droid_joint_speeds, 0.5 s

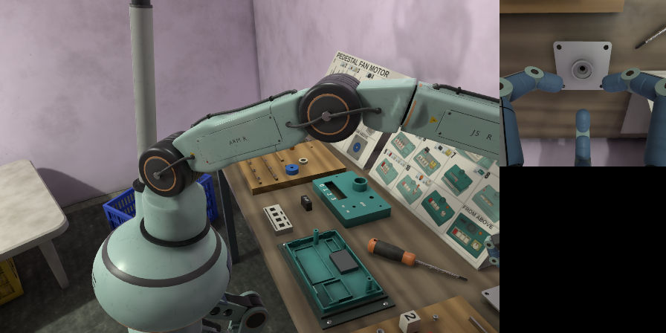R joints 40 53 43 7 76 -100, 501 -428 84, 0 1 -100, 51 86 0, 47, tips 0 -32 133, 27 16 133, -27 16 133. Torso joints 190. Base. Camera -55 -759 633, 20 84 -50, 95 -29 -9

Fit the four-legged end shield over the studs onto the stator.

[-0.01, 0.02, 0.05, 0.00, -0.08, 0.00, 0.66, 0.000, 0.000, 0.000, 0.000, 0.000, 0.000, 0.000, 0.000, 0.000, 0.000, 0.000, 0.000, 0.000]
